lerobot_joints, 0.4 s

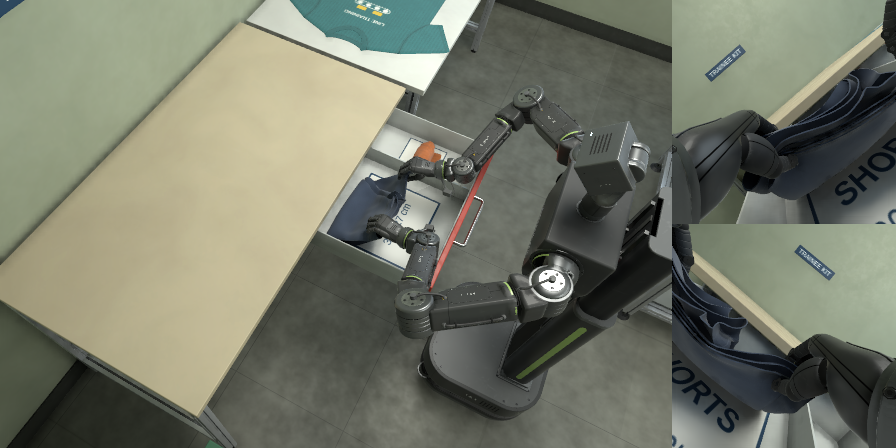R joints 72 53 -108 119 -17 -56 107, 542 -142 795, 53 15 -83, 82 14 55, 0, tips 14 34 104, 18 49 104, 3 44 107, -10 41 103, -24 42 91. L joints 78 38 -115 116 -12 -69 112, 544 71 795, 54 -13 -83, -82 12 -56, 4, tips 16 -33 104, 17 -50 105, 4 -49 105, -11 -45 102, -23 -47 92. Torso joints 622. Base. Camera 339 885 2158, 20 -48 -86, -89 -45 5
{"right_j1.pos": 72.2, "right_j2.pos": 52.9, "right_j3.pos": -108.1, "right_j4.pos": 118.6, "right_j5.pos": -17.4, "right_j6.pos": -56.3, "right_j7.pos": 106.8, "right_grip.pos": 0, "right_thumb_x.pos": 13.7, "right_thumb_y.pos": 33.7, "right_thumb_z.pos": 104.3, "right_index_x.pos": 18.3, "right_index_y.pos": 48.7, "right_index_z.pos": 104.5, "right_middle_x.pos": 3.5, "right_middle_y.pos": 44.4, "right_middle_z.pos": 106.5, "right_ring_x.pos": -10.4, "right_ring_y.pos": 40.8, "right_ring_z.pos": 102.6, "right_little_x.pos": -23.6, "right_little_y.pos": 42.4, "right_little_z.pos": 91.4, "left_j1.pos": 78.3, "left_j2.pos": 37.6, "left_j3.pos": -115.2, "left_j4.pos": 115.8, "left_j5.pos": -12.1, "left_j6.pos": -69.1, "left_j7.pos": 111.9, "left_grip.pos": 5, "left_thumb_x.pos": 15.6, "left_thumb_y.pos": -32.7, "left_thumb_z.pos": 104.2, "left_index_x.pos": 16.7, "left_index_y.pos": -50.2, "left_index_z.pos": 104.6, "left_middle_x.pos": 3.5, "left_middle_y.pos": -48.6, "left_middle_z.pos": 104.7, "left_ring_x.pos": -10.8, "left_ring_y.pos": -45.5, "left_ring_z.pos": 102.0, "left_little_x.pos": -23.4, "left_little_y.pos": -47.4, "left_little_z.pos": 91.7, "t1.pos": 622.4, "forward.pos": 0.0, "left.pos": 0.0, "turn_left.pos": 0.0}

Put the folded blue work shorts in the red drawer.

{"right_j1.pos": 72.0, "right_j2.pos": 53.0, "right_j3.pos": -110.7, "right_j4.pos": 120.8, "right_j5.pos": -11.5, "right_j6.pos": -57.1, "right_j7.pos": 104.7, "right_grip.pos": 0, "right_thumb_x.pos": 15.2, "right_thumb_y.pos": 52.3, "right_thumb_z.pos": 96.1, "right_index_x.pos": 17.5, "right_index_y.pos": 40.7, "right_index_z.pos": 101.4, "right_middle_x.pos": 3.8, "right_middle_y.pos": 37.5, "right_middle_z.pos": 102.6, "right_ring_x.pos": -10.1, "right_ring_y.pos": 41.2, "right_ring_z.pos": 102.5, "right_little_x.pos": -23.5, "right_little_y.pos": 42.3, "right_little_z.pos": 91.4, "left_j1.pos": 76.6, "left_j2.pos": 37.8, "left_j3.pos": -115.8, "left_j4.pos": 118.0, "left_j5.pos": -6.7, "left_j6.pos": -69.3, "left_j7.pos": 110.1, "left_grip.pos": 0, "left_thumb_x.pos": 15.3, "left_thumb_y.pos": -49.4, "left_thumb_z.pos": 97.1, "left_index_x.pos": 16.7, "left_index_y.pos": -42.6, "left_index_z.pos": 101.9, "left_middle_x.pos": 3.7, "left_middle_y.pos": -45.4, "left_middle_z.pos": 103.6, "left_ring_x.pos": -10.8, "left_ring_y.pos": -45.2, "left_ring_z.pos": 102.0, "left_little_x.pos": -23.3, "left_little_y.pos": -47.4, "left_little_z.pos": 91.7, "t1.pos": 622.8, "forward.pos": -0.1, "left.pos": -0.1, "turn_left.pos": 0.0}
